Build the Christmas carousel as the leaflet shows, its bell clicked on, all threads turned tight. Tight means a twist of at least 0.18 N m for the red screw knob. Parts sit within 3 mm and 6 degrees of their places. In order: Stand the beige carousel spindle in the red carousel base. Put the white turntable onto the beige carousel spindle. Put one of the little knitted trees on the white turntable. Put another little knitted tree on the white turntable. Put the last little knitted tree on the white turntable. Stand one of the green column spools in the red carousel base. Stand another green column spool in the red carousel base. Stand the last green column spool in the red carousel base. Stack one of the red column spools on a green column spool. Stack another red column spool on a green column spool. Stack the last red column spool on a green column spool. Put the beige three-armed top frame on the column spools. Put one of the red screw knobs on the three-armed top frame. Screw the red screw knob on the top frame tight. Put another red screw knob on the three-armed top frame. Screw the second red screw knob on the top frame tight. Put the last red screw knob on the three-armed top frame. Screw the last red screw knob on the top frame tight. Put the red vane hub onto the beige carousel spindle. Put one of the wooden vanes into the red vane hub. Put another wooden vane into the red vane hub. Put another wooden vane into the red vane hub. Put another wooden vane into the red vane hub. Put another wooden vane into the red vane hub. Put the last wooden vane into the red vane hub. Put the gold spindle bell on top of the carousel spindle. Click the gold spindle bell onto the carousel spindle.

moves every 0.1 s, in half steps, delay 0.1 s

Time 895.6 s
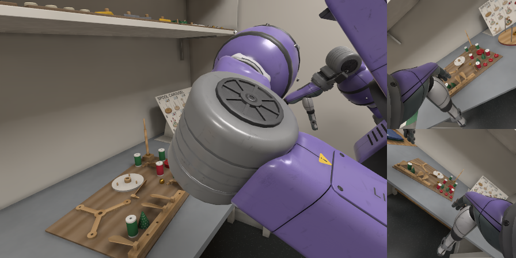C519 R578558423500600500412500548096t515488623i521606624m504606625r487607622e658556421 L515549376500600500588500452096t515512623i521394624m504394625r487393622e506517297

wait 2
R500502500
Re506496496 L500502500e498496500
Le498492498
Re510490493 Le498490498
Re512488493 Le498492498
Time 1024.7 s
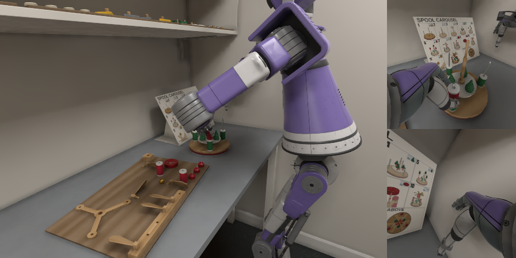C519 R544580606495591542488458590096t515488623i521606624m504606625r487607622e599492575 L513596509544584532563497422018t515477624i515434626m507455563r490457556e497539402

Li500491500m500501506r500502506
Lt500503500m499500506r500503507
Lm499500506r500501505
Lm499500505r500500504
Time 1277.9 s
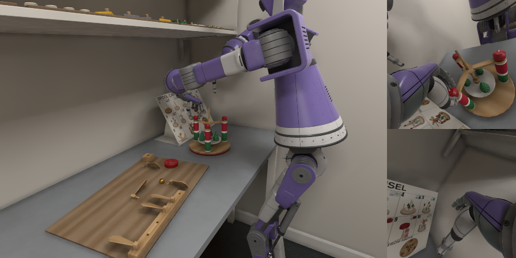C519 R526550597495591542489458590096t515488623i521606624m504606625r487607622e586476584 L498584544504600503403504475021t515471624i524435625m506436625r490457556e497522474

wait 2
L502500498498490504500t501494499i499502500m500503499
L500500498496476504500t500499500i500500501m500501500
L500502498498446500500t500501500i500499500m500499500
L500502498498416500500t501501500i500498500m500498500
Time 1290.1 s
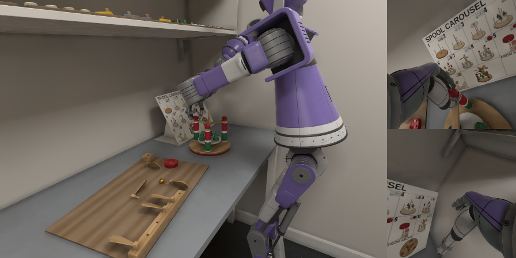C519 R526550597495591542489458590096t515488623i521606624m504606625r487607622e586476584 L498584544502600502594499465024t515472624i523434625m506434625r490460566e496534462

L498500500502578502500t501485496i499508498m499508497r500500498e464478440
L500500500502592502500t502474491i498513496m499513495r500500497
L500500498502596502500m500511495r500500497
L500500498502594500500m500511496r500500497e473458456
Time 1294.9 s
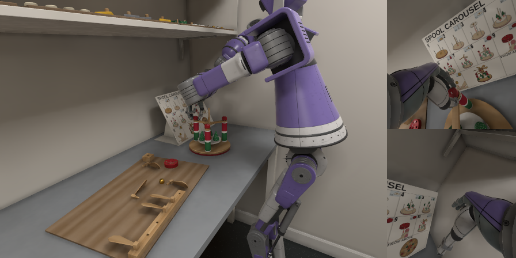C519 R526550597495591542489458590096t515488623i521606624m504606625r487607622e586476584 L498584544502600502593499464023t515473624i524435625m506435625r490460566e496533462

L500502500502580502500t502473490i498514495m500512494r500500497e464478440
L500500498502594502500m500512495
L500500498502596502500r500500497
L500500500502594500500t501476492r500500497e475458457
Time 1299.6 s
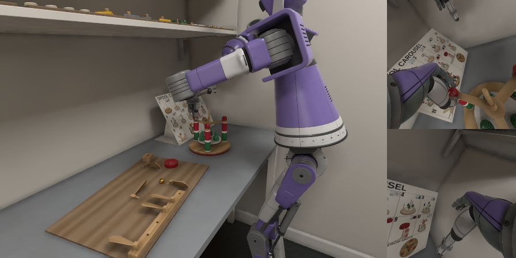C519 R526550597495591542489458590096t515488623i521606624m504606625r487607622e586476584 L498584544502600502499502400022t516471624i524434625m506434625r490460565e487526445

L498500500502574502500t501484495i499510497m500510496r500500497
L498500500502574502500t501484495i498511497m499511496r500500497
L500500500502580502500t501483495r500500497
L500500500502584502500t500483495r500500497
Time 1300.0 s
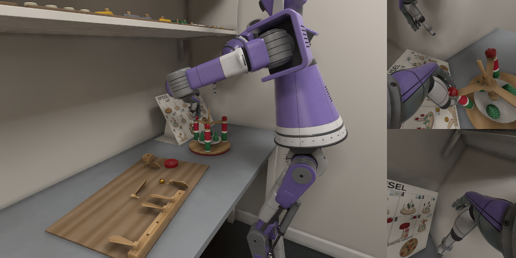C519 R526550597495591542489458590096t515488623i521606624m504606625r487607622e586476584 L498584544501600502445502416020t516470624i524435625m505435625r490460561e489526452

L500500500502590502500t500484495i499510497m500509497r500500497
L500500500500590502500t500485496
L502498500500576502500t500487496i499508498m501508497r500499498
L502498500500540502500t500488496m501507497r500499498e521484549
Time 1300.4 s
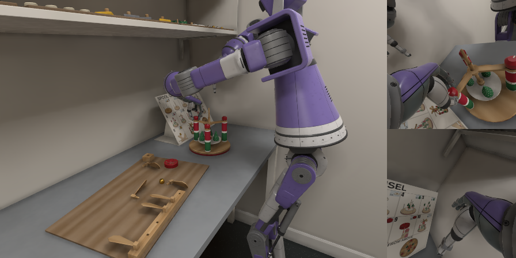C519 R526550597495591542489458590096t515488623i521606624m504606625r487607622e586476584 L498584544502600502406503465020t516471624i524436625m506436625r490459558e496525470

L502498500500512502500t500489497i499506499m500506498
Li499505499m500505498r500499499
L500500498500500500500t500489497
Lt500490498i499504499r499498499
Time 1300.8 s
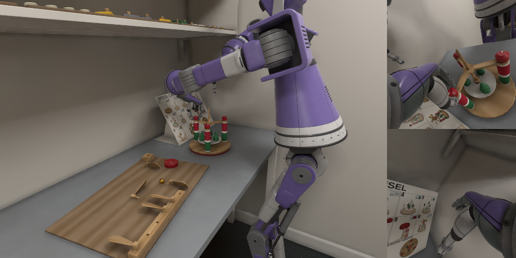C519 R526550597495591542489458590096t515488623i521606624m504606625r487607622e586476584 L498584544502600503404503471021t515472624i524436625m506436625r490458556e497524472

Lt500491498m500504499
L500500500500496500500t500494499i500502499m500503499r500499500
L500500500500488500500t500499500i500501500m500501500r501501501
L500500500500470500500t500501500i500499500m500499500
L498500500498440500500t500501500i500498500m500498500
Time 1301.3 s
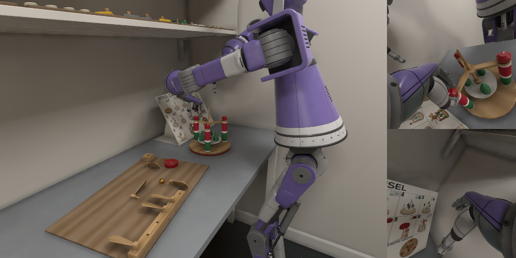C519 R526550597495591542489458590096t515488623i521606624m504606625r487607622e586476584 L498584544502600502407503464023t515473624i524436626m506435626r490457556e495525468

L498500498498418498500t501501500i500497500m500498500e464504414
L498500498500408498500t501502500i500497500m500498500
L500500500500408498500t500501500m500498500
L502500500500416498500
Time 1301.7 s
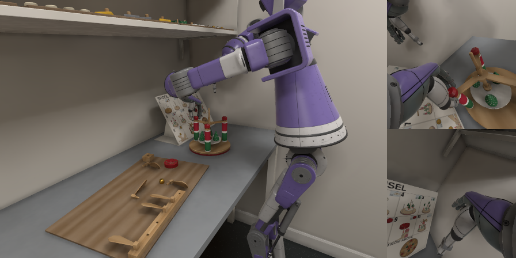C519 R526550597495591542489458590096t515488623i521606624m504606625r487607622e586476584 L498584544501600501444502417028t515475624i524432626m506432626r490458557e488524451

L502498500500422498500e489500461
L504500500500422496500i500499500r500501504e506538470
L502502500500418496500t500501500r500501505e523566481
L496496502502442500500r500501505
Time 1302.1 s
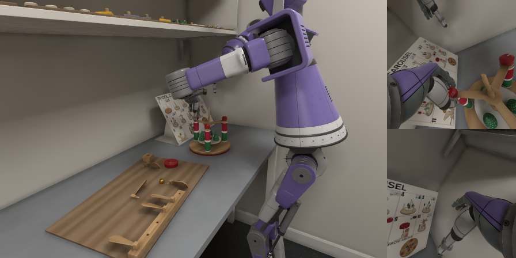C519 R526550597495591542489458590096t515488623i521606624m504606625r487607622e586476584 L498585544502600501501501400029t515475624i524431626m506431626r490458559e489530445

L498498502502474502500
L500502500500494500500r500501503
L500502500r500501503
Lt500499500i500502500m500502500r500500503
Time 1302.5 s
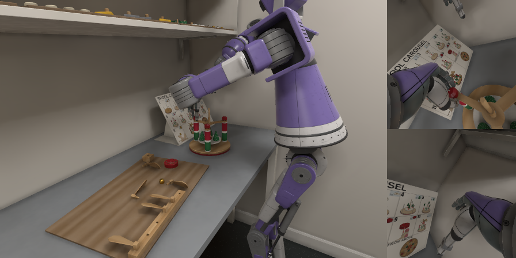C519 R526550597495591542489458590096t515488623i521606624m504606625r487607622e586476584 L498584544502600503521502402030t515476624i524431626m506431626r491460563e490533444

L500500500500502500500
L500500500500506500500t501489498i499506499m500506498r499500500
L500500500500512500500t500497500i500504500m500504500r500500501
L500500500500518502500t500494499i500504499m500504499
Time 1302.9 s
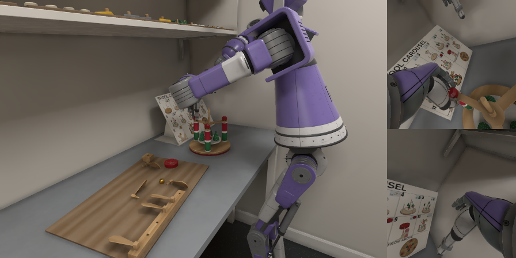C519 R526550597495591542489458590096t515488623i521606624m504606625r487607622e586476584 L498584544502600503517502402023t515472624i523434625m506434625r490460565e490532444

L500502498500538502500t501484496i499509498m500508497r500500498
L500502498500564502500t502475492i498512496m500512495
L498502498500576502500t501480493i498510496m500510495r500500497
L498500500500582502500t501484494i499509497m500509496r500500497
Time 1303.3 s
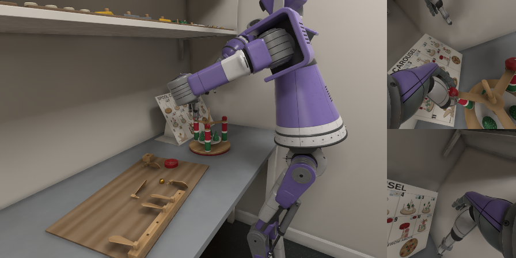C519 R526550597495591542489458590096t515488623i521606624m504606625r487607622e586476584 L498584544501600502481502402020t516470624i524435625m506435625r490460564e489528447

L500500500500582500500t500488496i499507498m500507497r500500497
L500500500502586500500r500500497
L500500500502588502500t500486496i498508498m500508497r500500497
L500500500502588502500
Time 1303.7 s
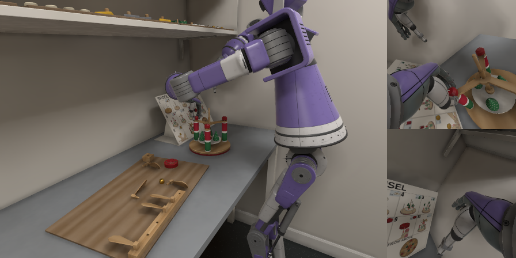C519 R526550597495591542489458590096t515488623i521606624m504606625r487607622e586476584 L498584544502600502427503432021t516470624i524435625m506434625r490460560e493528460

L502498500502566502500m500509497r500499497
L502498500500534502500
hold
Lt499485495i500507498m500507497r500499499
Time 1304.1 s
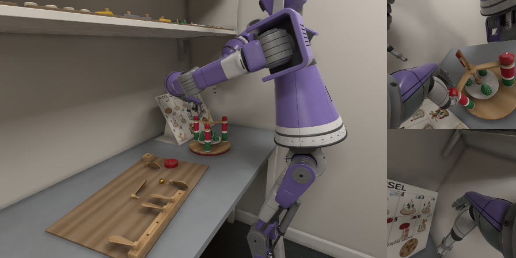C519 R526550597495591542489458590096t515488623i521606624m504606625r487607622e586476584 L498584544502600502406503465021t517471624i523436625m506435625r490459557e497526470

Lt498486496
hold
L500500500500496500500t499493498i499503499m500504499
L500500500500486500500t501500500i499500500m500501500
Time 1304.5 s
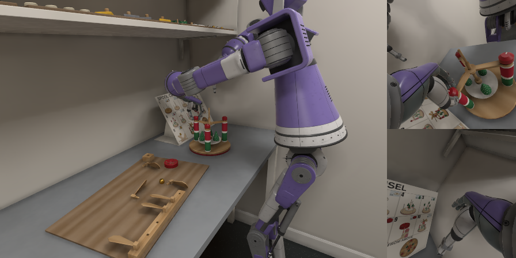C519 R526550597495591542489458590096t515488623i521606624m504606625r487607622e586476584 L498584544502600502407502464021t517471624i524436625m506435625r490458556e497526470

L500500500500466500500t500501500i499499500m500499500
L500500500500438500500t500501500i500498500m500498500e472510432
L498500498500420498500t500501500i500498500m500497500
L500500498500416496500t500501500i500498500
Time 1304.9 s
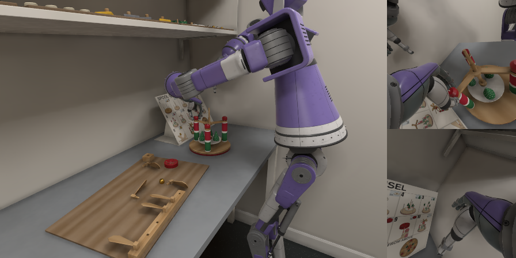C519 R526550597495591542489458590096t515488623i521606624m504606625r487607622e586476584 L498584544501600502424502435025t516473624i524433625m506433625r490458556e492528457

L500500500500416496500
L502500500500414498500r500501501
L502500500500416498500t500501500m500499500r500501503e498516462
L502500500500416496500i500499500r500501504
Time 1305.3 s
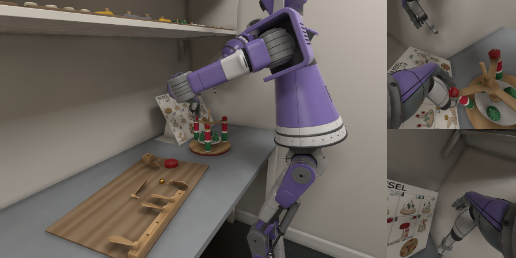C519 R526550597495591542489458590096t515488623i521606624m504606625r487607622e586476584 L498584544501600502479502402028t516474624i524432625m506431625r490458557e489530445

L500500500500434498500t499501500r500501506
L498498502500470500500t499501500r500501506
L500502502500490500500
L498502500500498500500r500500503
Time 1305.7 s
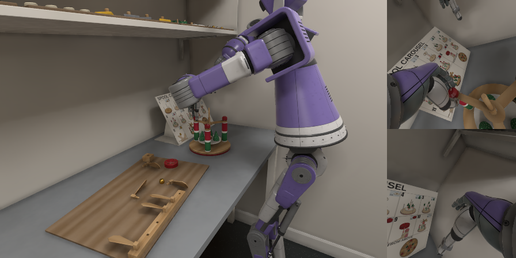C519 R526550597495591542489458590096t515488623i521606624m504606625r487607622e586476584 L498584544502600502516502401029t516475624i524431625m506431625r490460564e490533445

hold
Lt500495500i500505500m500505500
L500500500t500490500i500510500
Li500505500m500506500
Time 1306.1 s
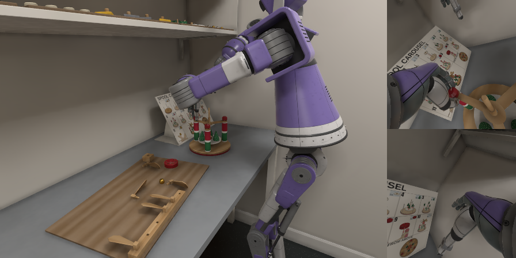C519 R526550597495591542489458590096t515488623i521606624m504606625r487607622e586476584 L498584544502600502517502401023t515472624i524435626m506434626r490460566e490533444

Lt500502500i500500499m500506500
Lt500494498i499505498m500503498
Lt501483494i498510497m500508496r500500498
Lt502478493i498512497m499509495r500500497
hold
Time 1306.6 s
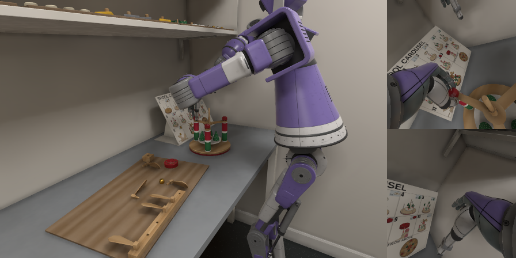C519 R526550597495591542489458590096t515488623i521606624m504606625r487607622e586476584 L498584544502600502517502401021t515472624i523436625m507436625r490460565e490533445

L500500500500510500500r500500497
L500500500500530500500m500508497r500500497
L500500500500544502500
L500500500502546502500t500480494r500500497
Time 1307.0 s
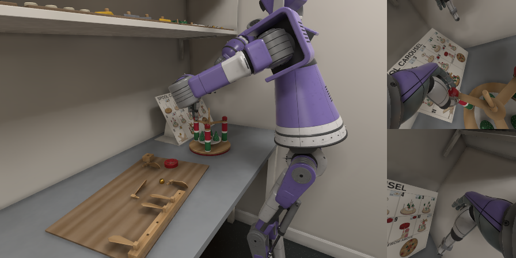C519 R526550597495591542489458590096t515488623i521606624m504606625r487607622e586476584 L498584544502600502502502400020t517471624i523436625m506437625r490460561e490531445

L500500500502546500500
L500500500500548500500t498479493r500499497
L500500500500548502500i499512496m500509496
L500500500500548502500t498478492i498513496r500499498
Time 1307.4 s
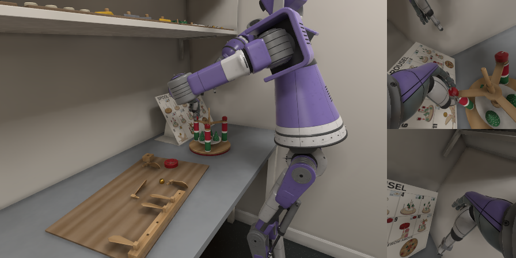C519 R526550597495591542489458590096t515488623i521606624m504606625r487607622e586476584 L498584544502600502467503406020t517471624i524436625m506437625r490459558e490529448

L500498500502536500500t498477492m500510496r500499499
L502498500502518500500t498474490i498515495m500511495r500499499
Lt498473490r500498499
Lm500512495
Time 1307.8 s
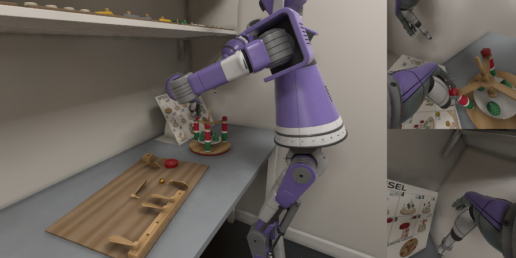C519 R526550597495591542489458590096t515488623i521606624m504606625r487607622e586476584 L498584544502600503448504415019t518470624i524436625m505437625r490458556e490530451

Lt497474490i497515495
hold
hold
L498498500
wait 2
L498498502500520502500t497470488i497517494m501514494
L498498502500538502500t497469487i497518494
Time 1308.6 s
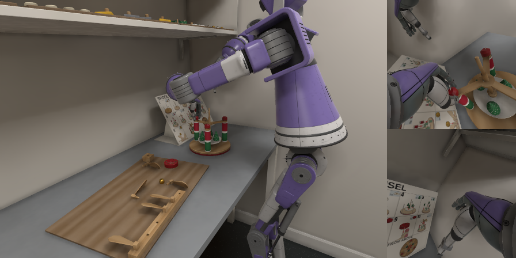C519 R526550597495591542489458590096t515488623i521606624m504606625r487607622e586476584 L498584544502600503443503418019t517470624i525436625m505437625r490456555e491530452

L500498500500546502500m500515493
L500498500500546502500
L500498500500546500500
L500498500500542500500
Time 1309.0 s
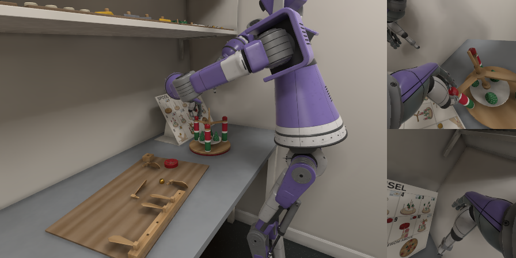C519 R526550597495591542489458590096t515488623i521606624m504606625r487607622e586476584 L498584544502600503419503441019t517470624i525436626m505437625r490456555e493529461

L500498500500528502500
hold
L500498500500502500500
hold
